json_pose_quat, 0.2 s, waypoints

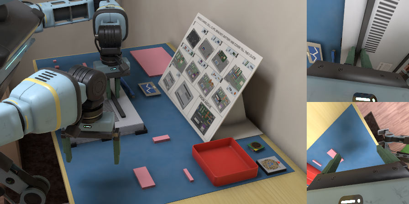R 441 -267 96, 1 0 -100, -100 -1 -1, 108. L 427 135 51, 0 0 -100, -92 -40 0, 19. Base. Camera 645 -1086 734, -6 86 -50, 100 7 1
{"right": {"position": [0.441, -0.267, 0.096], "rotation": [0.001, -0.709, 0.705, -0.003], "gripper": 0.108}, "left": {"position": [0.427, 0.135, 0.051], "rotation": [0.002, -0.836, 0.548, 0.001], "gripper": 0.019}, "base": [0.000, 0.000, 0.000]}

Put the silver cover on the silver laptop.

{"right": {"position": [0.441, -0.267, 0.095]}, "left": {"position": [0.427, 0.135, 0.053], "rotation": [0.001, -0.836, 0.548, 0.002], "gripper": 0.029}}
